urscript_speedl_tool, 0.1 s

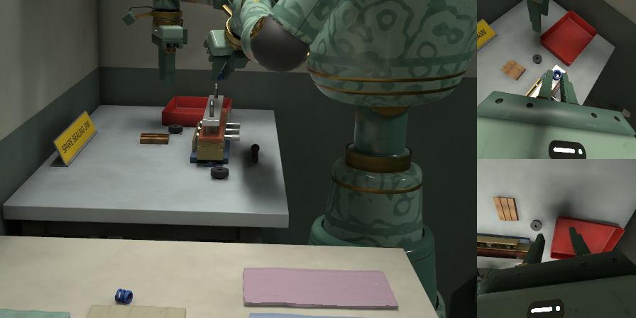R -158 284 1685, -1 100 1, -33 -1 95, 48. L -33 253 1569, -31 71 64, 90 0 43, 16. Base. Camera 1202, 1 27 96, 100 -3 0

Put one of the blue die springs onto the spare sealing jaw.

speedl(in_tool([0.000, 0.000, 0.000, 0.00, 0.00, 0.00]), a=5) # right
rq_move(143) # right
speedl(in_tool([0.009, 0.000, 0.019, 0.00, 0.00, 0.00]), a=5) # left
rq_move(254) # left
set_base([0.000, 0.000, 0.00])
